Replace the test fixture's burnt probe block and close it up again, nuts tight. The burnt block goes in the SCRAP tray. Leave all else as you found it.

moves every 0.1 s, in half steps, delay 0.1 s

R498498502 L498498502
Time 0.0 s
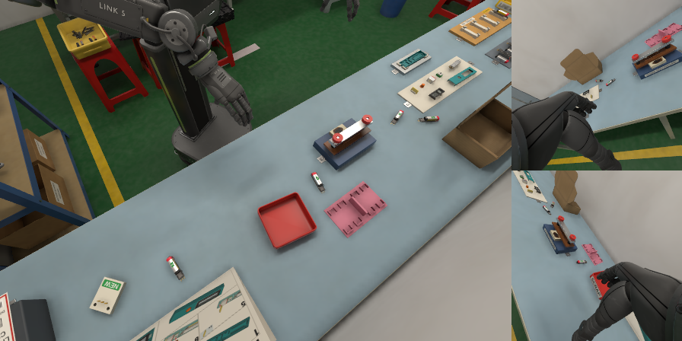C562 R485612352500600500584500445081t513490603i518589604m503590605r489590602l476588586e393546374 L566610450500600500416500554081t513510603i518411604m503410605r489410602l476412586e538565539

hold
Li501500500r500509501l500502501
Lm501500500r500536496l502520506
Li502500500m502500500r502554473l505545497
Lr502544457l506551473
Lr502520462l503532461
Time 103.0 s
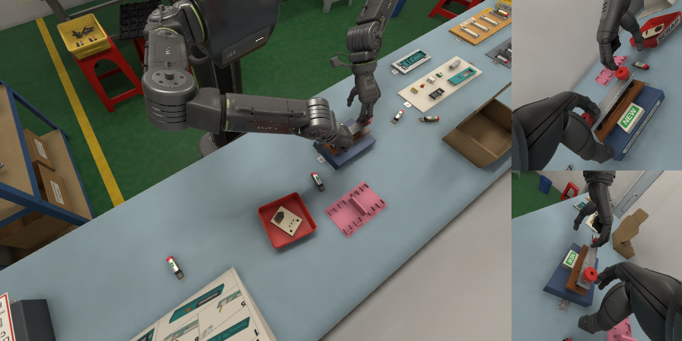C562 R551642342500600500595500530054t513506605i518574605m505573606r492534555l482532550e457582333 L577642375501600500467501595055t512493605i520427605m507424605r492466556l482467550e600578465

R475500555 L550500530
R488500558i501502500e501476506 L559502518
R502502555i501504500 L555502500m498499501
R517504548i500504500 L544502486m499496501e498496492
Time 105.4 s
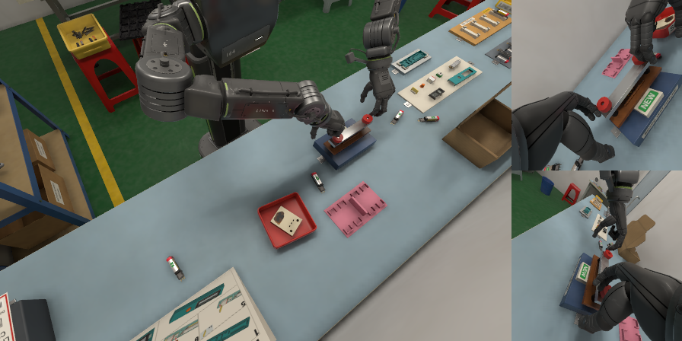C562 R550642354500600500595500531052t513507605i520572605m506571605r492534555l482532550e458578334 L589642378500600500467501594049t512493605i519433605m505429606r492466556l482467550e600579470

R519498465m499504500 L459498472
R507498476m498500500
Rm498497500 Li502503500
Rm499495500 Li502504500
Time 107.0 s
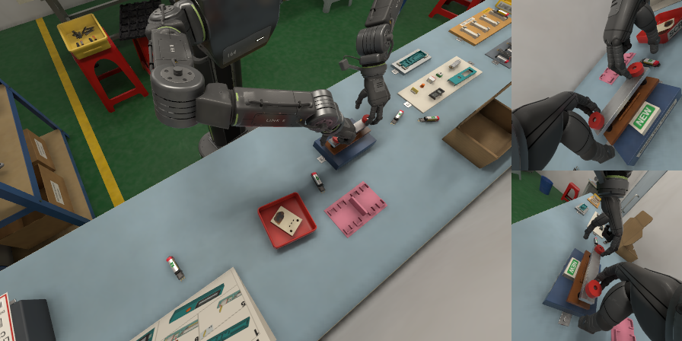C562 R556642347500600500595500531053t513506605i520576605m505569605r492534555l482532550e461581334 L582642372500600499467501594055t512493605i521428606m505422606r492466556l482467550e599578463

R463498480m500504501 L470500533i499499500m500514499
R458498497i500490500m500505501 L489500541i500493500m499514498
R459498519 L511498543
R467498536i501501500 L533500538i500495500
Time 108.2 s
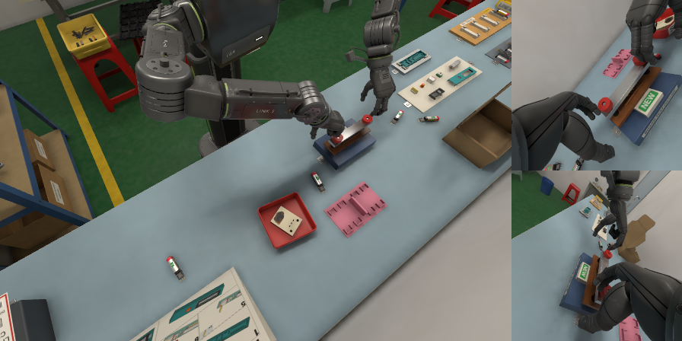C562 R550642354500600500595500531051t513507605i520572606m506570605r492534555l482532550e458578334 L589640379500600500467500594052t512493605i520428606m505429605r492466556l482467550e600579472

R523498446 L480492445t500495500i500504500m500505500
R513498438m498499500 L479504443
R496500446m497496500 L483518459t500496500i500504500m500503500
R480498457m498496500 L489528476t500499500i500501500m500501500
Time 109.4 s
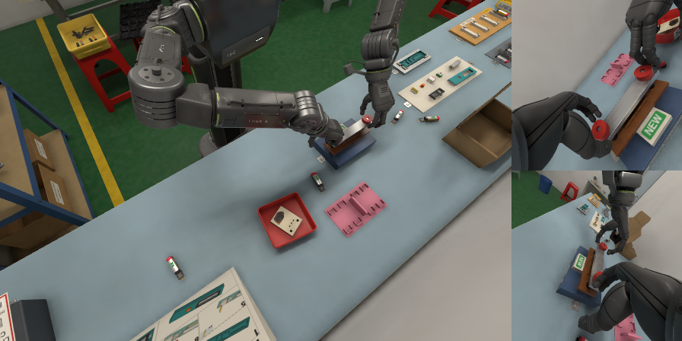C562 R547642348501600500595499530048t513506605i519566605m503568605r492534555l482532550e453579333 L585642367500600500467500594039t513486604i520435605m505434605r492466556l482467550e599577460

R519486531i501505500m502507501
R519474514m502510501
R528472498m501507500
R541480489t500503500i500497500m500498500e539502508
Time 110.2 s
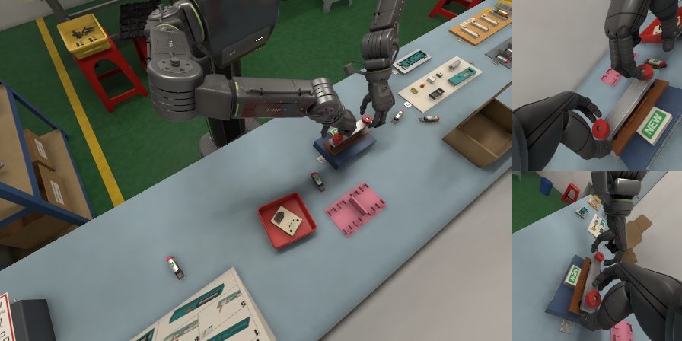C562 R557638352500600500595500531046t513510605i520567605m506570605r492534555l482532550e463578335 L585642368500600500467500594040t513487604i520435605m505434605r492466556l482467550e599577460

R505524497t500501500m500498500
R500514500t500503500i500497500m500498500
Rt500499500i500500501m500499500
Ri500501500
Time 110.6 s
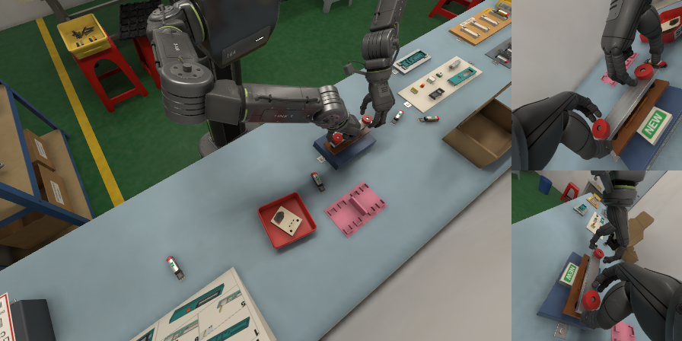C562 R559642351500600500595500531040t513513604i520565605m505567605r492534555l482532550e466581335 L585642368500600500467500594040t513487604i520435605m505434605r492466556l482467550e599577460

Ri500501500
hold
R498498500500502500500t500505500i500495500m500495500 L498498500500502500500t500495500i500505500m500505500
R496498501500504500500 L498498500500504500500
R498498500500506500500i500495500 L498498500500506500500m500505500
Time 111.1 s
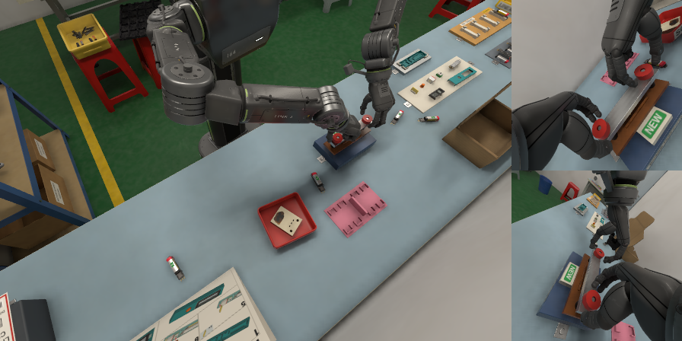C562 R560642351500600500595500531039t513513604i520565605m505565605r492534555l482532550e466581335 L585642368500600500467500594038t513486604i520436605m505435605r492466556l482467550e599577460

Rt500504500i500495500m500495500 Lt500496500i500504500m500505500
Ri500495500 Li500504500m500505500
Rt499504500i500495500m500495500 Lt500497500i500504500m500505500
Rt499499500i500494500m500495500 Lt500499500i500504500
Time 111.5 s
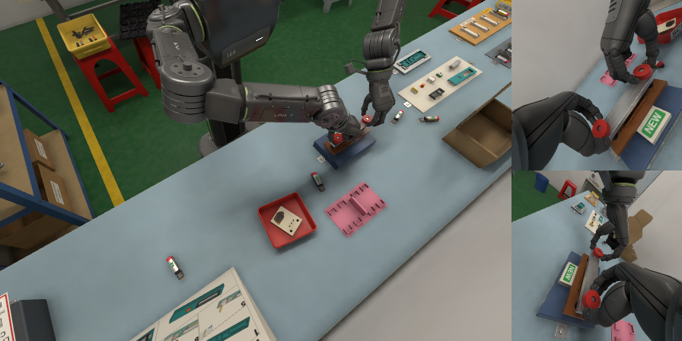C562 R560642351500600500596500528027t513518604i520558605m505558605r492534555l482532550e466580336 L585642368500600500470500595026t513481604i520442605m505442605r492466556l482467550e599578460

Ri500499500m500495500 Lt500501500i500504500m500500499
R496500501500518498500t500505499i499497499m500499499 L498500502500518500500t500495499i500501499m500504498r500500499
R496500501500552500500t501516497i499493498m500496498r500500499l500501499e511434522 L497500503502552500500t501485496i499505498m500508497r500500498l501500498
R495500503500582500500t502521495i499491497m500493497r500500497l501500498e525408538 L497500505502582500500t501481495i499507498m500509497r500500497
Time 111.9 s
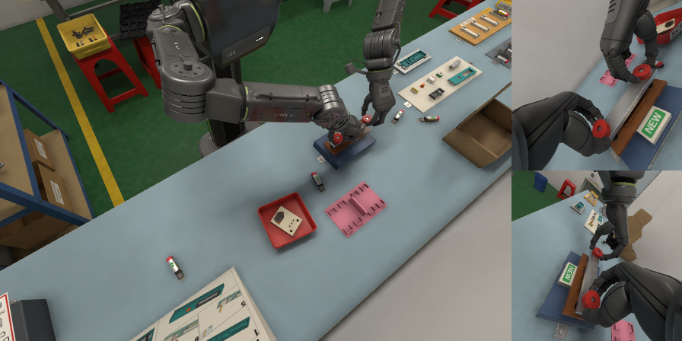C562 R560642351500600500597500526025t513518604i520556606m505555605r492534555l482532550e466580336 L585642367500600500472500596025t513481604i520444605m505443605r492466556l482467550e599578460

R497498503500602500500t502518495i499491497l501500498e534418542 L498498502500602500500i499508498m500510497
R498498500500610498500t504518495i498490497m499490496l501500498 L500498500498610500500t501481494i499511497m500513495r500500498l501500498
R498498500500618498500t506519495i498489497m499488496r499500498l500500498 L498498500496616501500t501480493i498512496m500515494r500500498
R498498498499610496500t508521494i497488497m499486495r499500498l500500498 L498498500497610503500t501479493r500500498l500500498
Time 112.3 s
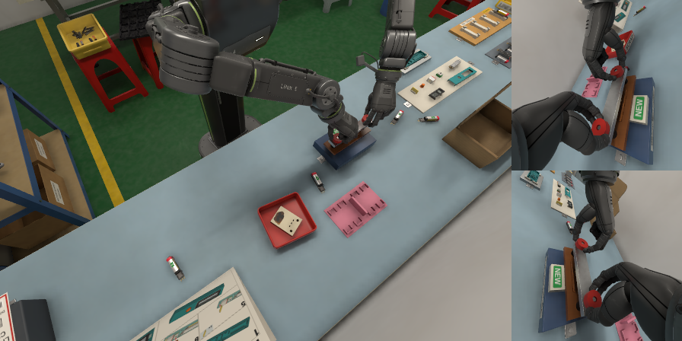C562 R559643351499600500597501477021t509522604i521555605m506557605r492534552l483533547e470567341 L585643368501600502521498598022t514477604i520443605m505443605r492466553l483467548e600582462

R498498498499578496500t509523492i497487496m499485494r500500498l500500498 L496498501497578503500t500479493m499514495r500500498l500500498
Rr500500498 Lr500500498l500500498
Rt510524492r500501498l500501498
R496498499500508500500t512524492r500501498 L496498501500506500500t500479493i499511497m500513495r500500498l500499498
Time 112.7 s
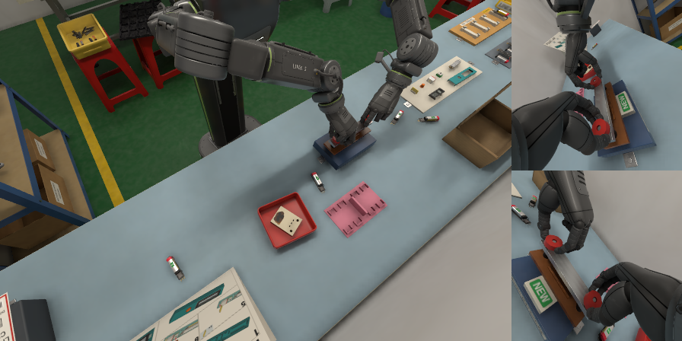C562 R560643351500600500576500435020t508522604i521554605m504556605r492534550l482533545e476565345 L585643368500600500563500577021t514478604i520444605m505444605r492466551l483467546e600589458

Lt499486496i499507499m500509497
Lr500499498
Rt512522493i497489496m500487495r500501499 Lt499487496
R496498499500504500500t506510498i498495499m500494498 L498498500500502500500t500494499i500503499m500504499r499500500
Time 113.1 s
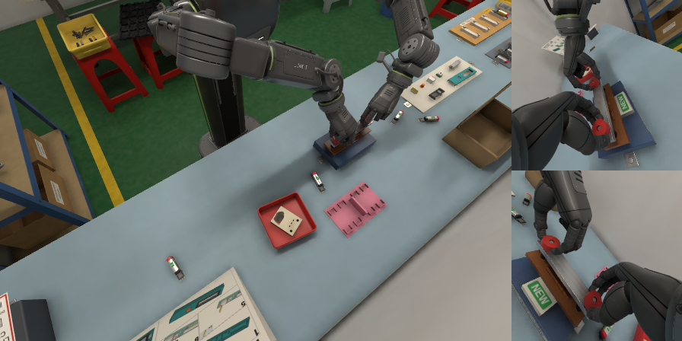C562 R560643351500600500575499433020t508522604i521554605m504556605r492535548l482534544e477565346 L585642368500600500565500576022t514478604i520444605m505444606r492466548l482466544e600590457

R496498499500508500500t499500500i500501500m500501500r500500501 L498498500500506500500t501500500i500500499m501500500r500501501
Rt500499500i500501500r500499501 Lt500501500i500499500m500499500
Rt500498500i500501500m500502500 Lt500501500i500499500m500499500
Rt500498500i500501500m500502500e503512495 Lt500502500i500498500m500498500
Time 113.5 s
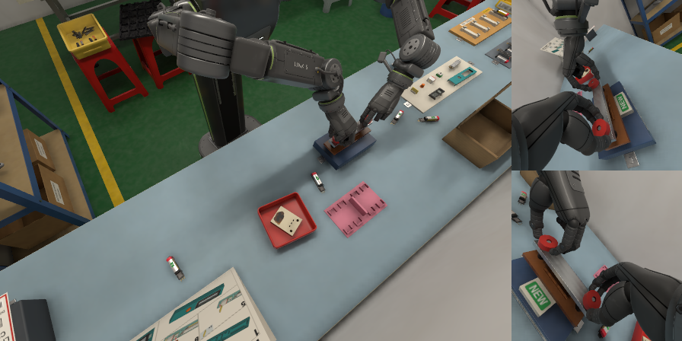C562 R560642351500600500573499431024t507520604i522556606m504557605r492534548l482534544e477564346 L585642368500600500567500574025t514480604i520442605m505442606r492467549l482466544e600590457

Rt500496500i500503500m500504500 Lt500503500i500496500m500496500
R498500500500478500500t503495500i499508499m500505500r500500503l500500502 L498498500500472498500t499505500i500495500m500495499r500500503l500500502e501482512
R498500500500446500500t504496500i499506499m501504500l500499502e465522473 L498498500502432498500t499504500i500497500l500501503
R496498501500420500500t504498500i499504500l500501503 L496498501500400500500t499502500l499499504
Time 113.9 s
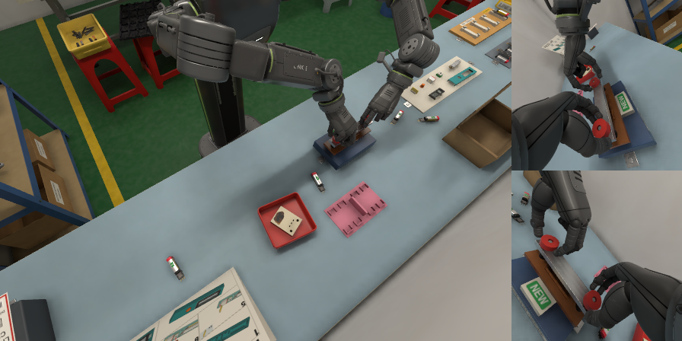C562 R560643351500600500576500435033t509516604i521561605m504562605r492534550l482534545e476566345 L586643368501600500562500579033t514484604i520438605m505438605r492467550l482467545e600590457

R496498501500406500500t503500500r500500502l500499504 L494498501498386500500r499499503l500500504
R496498501500402498500i499500500 L492498502496380501500r499499503e492446508
R498496498500400498500t501501500i499499500m500499500r500500504l500499503 L494496501496378501500t499499500r500500503l501501502e492466492
R500496498501420496500t500505500i500494500m500495500 L498494498494400501500t499495500i500504500m500504500r500500502
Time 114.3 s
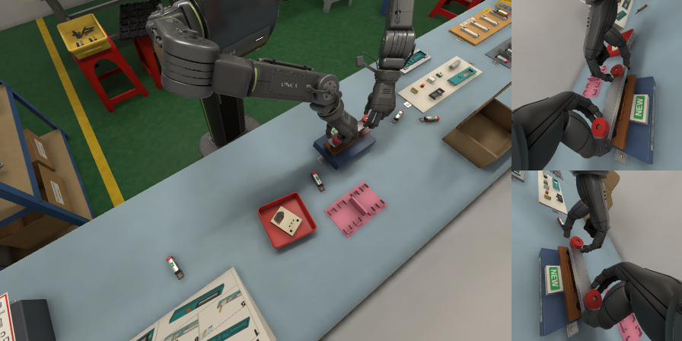C562 R559643351499600500598501481035t512515604i520563605m505563605r492534553l482533549e469569340 L585643368501600502504498600035t513485604i520437605m505436605r491466554l482467549e600580462

R500496498501454496500t500505500i500495500 L499494496
Ri500494500m500494500 L499496496496474501500t500495500i500504500m500504500
Rt500503500i500494500m500494500 Lt500496500i500504500m500504500
Rt500503500i500495500m500494500 L498498502t500496500i500504500m500504500
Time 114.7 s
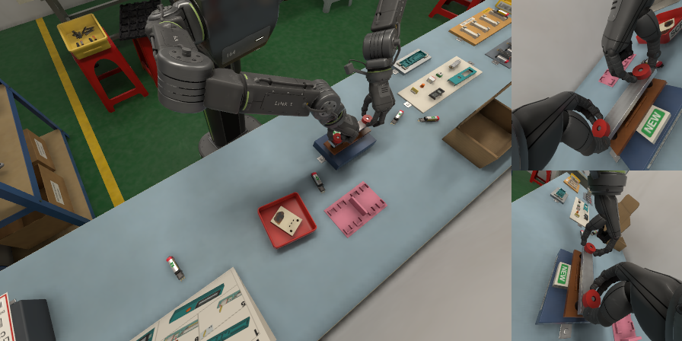C562 R559642351500600500600500508025t512519604i520558606m505557606r492534556l482533550e466575337 L585643368500600500470500595026t512480604i520442605m505441605r492466555l482467550e599578460

Rt501504499i500498499m500498499 Lt500501500i500499500m500504500
R498500500500520500500t501512497i499495498m500495497r500500498l501500498 L498498502500524500500t501494498i499502499m500502499
R497500503500548500500t502521494i498491497m500491496 L497500503502560500500t501484496i499507498m500506498r500500498l500500498
R498498502500574502500t502523492i498488496m500489495r500500497 L498500502502592500500t502478493i499511497m500509496
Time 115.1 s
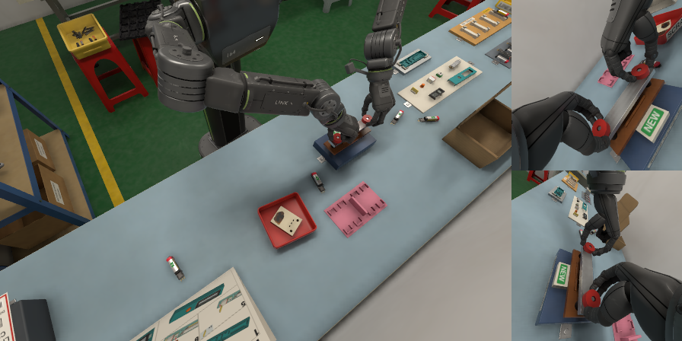C562 R560643350500600500600500502022t512521604i520556605m505556605r492534555l482533549e466574337 L585643368500600500476500597024t513479604i520442605m505442605r492466555l482467550e599578460

R498498502500588500500t504523492i498487496m499488495l501500498e538452535 L500498500500610500500t501484495i499509498m500508497r500500497
R498498502500594498500t507523492m499487495r500500498 L500498500498618500500t501484495i499510498m500510497l501500498
R498498500500598498500t510523492r499500498l500500498 L498496498496622501500t500481494i498511497m500511496r500500498
R498496498500580498500t513523492m499486494r499500498l500500498 L496496499495600503500t500479492i498513496m500512495r500500498l501500498
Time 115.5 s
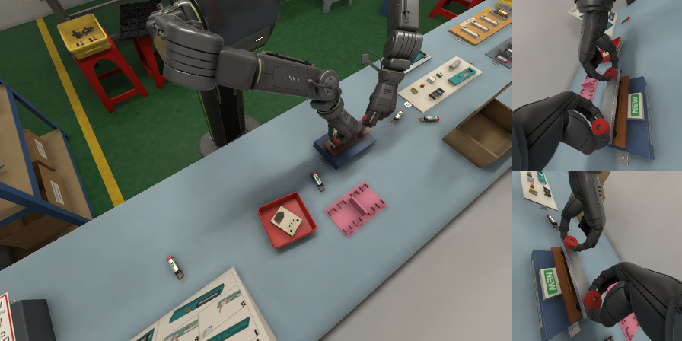C562 R560643351499600500590501457020t505523603i521554605m505556605r492534552l483533547e471567342 L586643368501600502534498594021t515476604i520443605m505442605r492466552l483467547e600583461

R498496498498552498500 L496496499495564503500r500500498l500500498
Rt516523492r500500498l500500498 Lt499478492m499511496r500500498
Rt518524492r500501498 Lt498478492r500500498l500500498
hold
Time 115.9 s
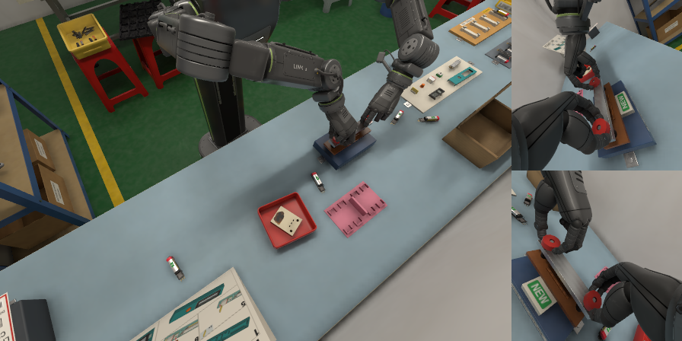C562 R560643351500600499575499434019t503523603i521553605m505556605r492534550l482533545e476565345 L586643368500600499565500576021t515477604i520443605m505443605r492467550l482467545e601590458

Rt520525491r500501498l500501499
hold
Lt497478492i499511497r500499499l500499499
Rt517524491i497489496r500501499 Li499510497m500509496
R498498502t510512497i498494498m500494498 L496496501500502500500t498489497i499505499m500504498e498494492
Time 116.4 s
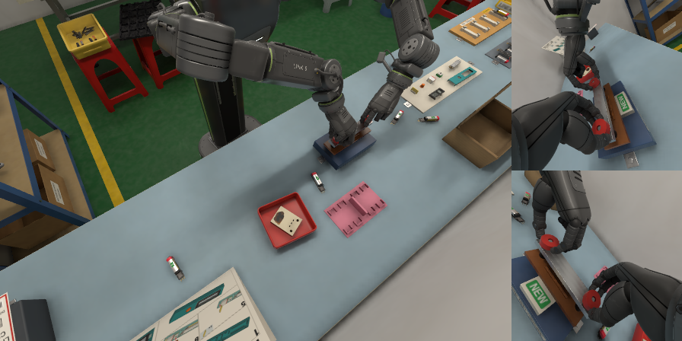C562 R559643350500600499575499433019t505523603i521554605m504555605r492535548l482534543e476565345 L585643368500600499565500576021t515477604i520444605m504444605r492466548l482467544e601590458

Rt499500500i500499500m500501500r500500501 L496498501500506500500t501500500i500499500m500499500r500501501l500501501
Rt499499500i500501500m500502500r500499501 Lt500501500i500499500
Rt500498500i500501500m500502500 Lt500501500i500498500m500498500
Rt501498500i500502500m500502500 Lt500501500i500498500m500498500
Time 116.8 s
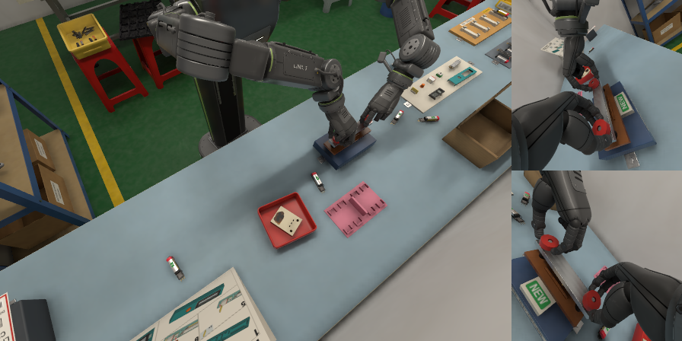C562 R560642351500600499574499433022t503521603i522555605m504557605r492535548l482534543e476565345 L585642368500600499567501574024t516480605i520442605m504443605r492467549l482467544e600590457

Rt502497500i500503500m500503500 Lt500502500i500497500m500497500
Rt505493501i499507500m501507500r500500502l500500501 L498498500502476498500t498506500i500496500m501496500r500500503l500500501
Rt507495501m501505500r500499504l500499504 L498498500502438498500t498505500m501496500
Rt506498501i499504500m501503500r500499503 L498498500500404498500t498503500l500500503e499448533
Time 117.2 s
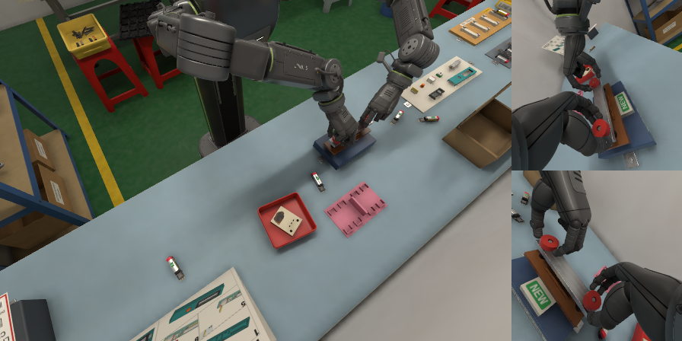C562 R560642351500600499574499433033t506516604i521561605m504562605r492535549l482534544e477565345 L585643368500600500562500578032t515483605i520439605m505439605r492467551l482467545e600589457

Rt504500500i499501500 L497496503498386500500i500499500r500500502l500500503
Rr500500502 L495496503496380501500t499500500l501500503e490440510
Rt502500500l501500501 L494496501497376503500r500499503l501500503e490460490
Rl501500501 L495496497494396501500t499494500i500504500m500504500
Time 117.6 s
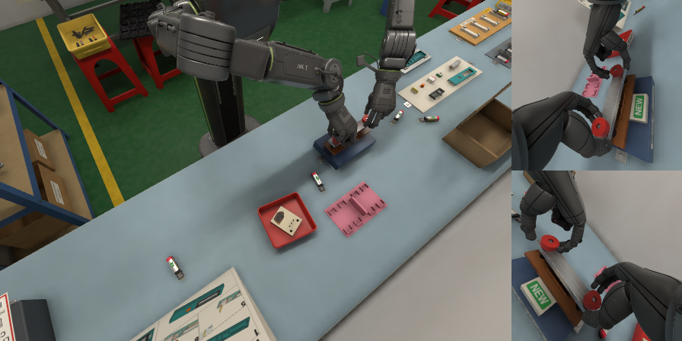C562 R560642351500600499574499433035t511515604i520563605m505563605r492534553l482533547e477565345 L586643368501600502505498600035t513485605i520437605m505437605r492467553l482467548e600580462

Rr500500502l500500501
Rl500500502 L499496496496472499500i500504500m500504500
Rr500500502 L498496500t500495500i500504500m500504500
Lt500495500i500504500m500504500
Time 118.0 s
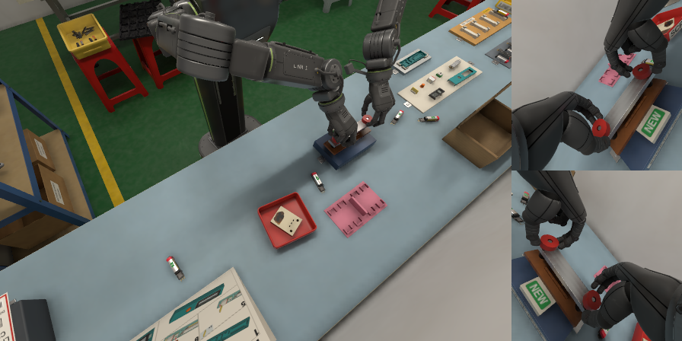C562 R560642351500600499574499433035t513515604i520563605m505563605r492534555l482533549e477565345 L585643368501600500470500595026t512480605i520441605m505441605r492466555l483467550e599578460

Lt500499500i499500500m500499500
L498498500500520500500t501491498i499504499m500504499r499500499l500500499
L498500502502556500500t502481494i499509498m500509497r500500498l500500498
L498500502502590500500t503475490i499513496m500512495r500500497
